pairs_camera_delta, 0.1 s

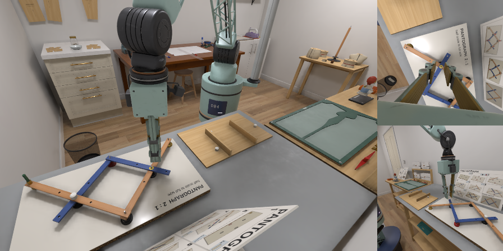R -105 82 555, -5 82 57, 13 57 -81, 30. Base. Camera 512, 3 -81 -58

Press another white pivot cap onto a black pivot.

position x=+48 y=-14 z=+22 rotation rx=+1.2 ry=-3.5 rz=-3.6 | base forward=+0 left=+0 turn_left=+0.0
